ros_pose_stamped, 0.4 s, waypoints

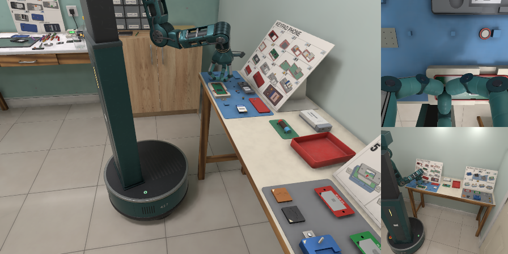R 343 -218 33, 1 0 -100, -76 -65 -1, 5, tips 0 -11 136, 9 5 137, -9 5 136. Base. Camera -272 -1011 482, 40 70 -59, 87 -49 2
pose: {position: {x: 0.3432, y: -0.2184, z: 0.0328}, orientation: {x: -0.909, y: 0.416, z: -0.005, w: 0.002}}
gripper: {position: 0.0048}
thumb: {thumb_x: 0.0000, thumb_y: -0.0108, thumb_z: 0.1363}
index: {index_x: 0.0095, index_y: 0.0055, index_z: 0.1368}
middle: {middle_x: -0.0090, middle_y: 0.0052, middle_z: 0.1363}
base: {forward: 0.0000, left: 0.0000, turn_left: 0.000}

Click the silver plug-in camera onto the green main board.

pose: {position: {x: 0.3292, y: -0.2106, z: 0.0188}, orientation: {x: -0.910, y: 0.416, z: -0.002, w: 0.002}}
gripper: {position: 0.0000}
thumb: {thumb_x: 0.0000, thumb_y: -0.0075, thumb_z: 0.1341}
index: {index_x: 0.0045, index_y: 0.0025, index_z: 0.1329}
middle: {middle_x: -0.0059, middle_y: 0.0031, middle_z: 0.1338}
